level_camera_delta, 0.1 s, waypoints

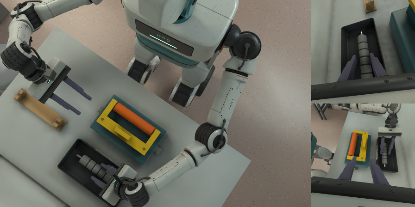R -228 1079 174, 53 76 -37, -58 0 -82, 46. L -194 1268 -50, -56 80 22, 57 18 81, 45. Base. Camera 1295, 1 99 16, 100 -1 0

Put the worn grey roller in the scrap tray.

R500500500500500500500 L510470500501499500500 B501500500
